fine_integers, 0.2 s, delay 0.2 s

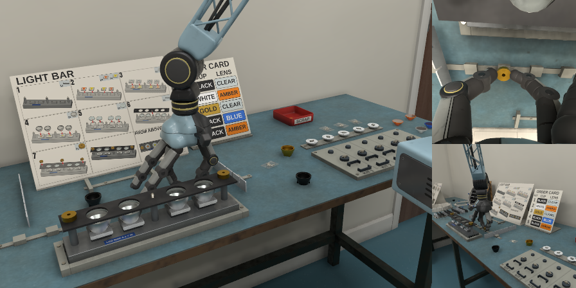R 588 450 833, 0 1 -100, -15 99 1, 20, tips 0 -24 176, 30 124 158, 0 20 178, -30 124 158. Base. Camera -289 663 1308, 88 -28 -39, -32 -95 -4
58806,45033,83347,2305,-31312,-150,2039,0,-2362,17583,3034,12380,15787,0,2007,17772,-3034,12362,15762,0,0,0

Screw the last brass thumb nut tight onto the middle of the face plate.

58796,44961,84700,2285,-31310,-158,418,0,-805,16948,3034,11014,16876,0,-397,16740,-3034,11033,16805,-3,0,2
